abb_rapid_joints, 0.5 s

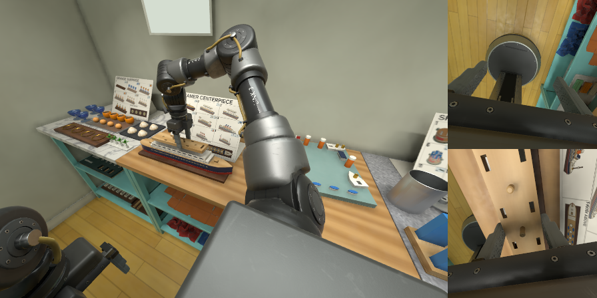R joints -39 136 24 91 -65 33 120, 509 -503 123, 0 0 -100, 6 -100 0, 57. L joints 124 -3 -91 123 -67 26 -138, 317 -21 127, 0 0 -100, 0 -100 0, 110. Torso joints 597. Base. Head -63 35. Camera 90 -79 490, 37 -73 -58, -89 -45 0
T_ROB_R: MoveAbsJ [-38.6,135.7,23.9,91.2,-64.6,33.4,120.4], vmax, fine, tool0;
T_ROB_R: g_MoveTo 57.5;
T_ROB_L: MoveAbsJ [124.2,-3.4,-91.5,123.2,-66.9,26.1,-138.4], vmax, fine, tool0;
T_ROB_L: g_MoveTo 110.0;
Set_torso [597.3];
Set_base [0.0,0.0,0.0];
Set_head [-63.0,35.4];

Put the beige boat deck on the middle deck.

T_ROB_R: MoveAbsJ [-39.4,134.7,24.1,92.1,-63.5,31.8,121.3], vmax, fine, tool0;
T_ROB_R: g_MoveTo 46.5;
T_ROB_L: MoveAbsJ [124.2,-3.4,-91.4,123.3,-66.9,26.1,-138.3], vmax, fine, tool0;
Set_base [-0.2,0.1,0.0];
